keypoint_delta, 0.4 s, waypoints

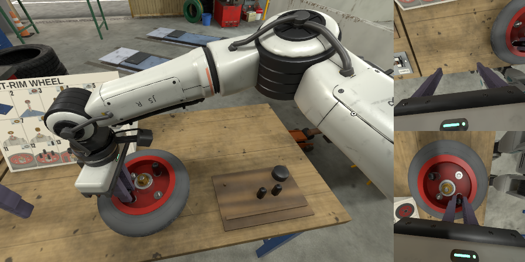R -175 426 193, 0 100 0, 1 0 -100, 18. L -398 360 116, 0 100 0, 98 0 17, 104. Base. Camera 1363, 0 72 69, 100 0 0

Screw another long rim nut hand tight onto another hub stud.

R500499501523501479478501520 L500501500499500499499499501 B500500500
